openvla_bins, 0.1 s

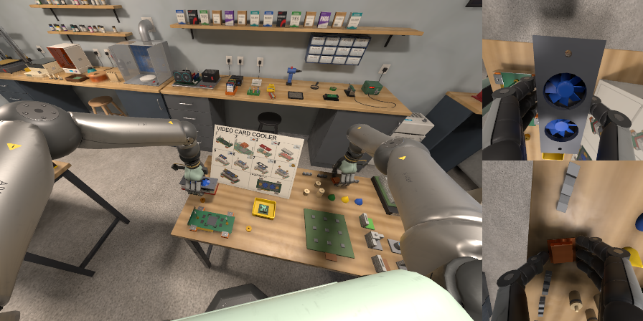R 515 99 859, 0 72 70, 11 69 -71, 43, tips 0 -31 145, 23 30 146, 0 30 146, -23 30 146. L -189 115 736, -1 69 72, 20 -71 68, 52, tips 0 36 145, 23 -34 147, 0 -34 147, -23 -34 147. Base. Head -10 46. Camera 709, 0 -69 -72

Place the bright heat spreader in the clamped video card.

128 128 128 128 128 128 66 128 134 128 128 128 128 128 118 128 128 128 128 128 128 128 128 128 128 75 128 128 128 128 128 128 128 128 128 128 128 128 128 128 128 128 128
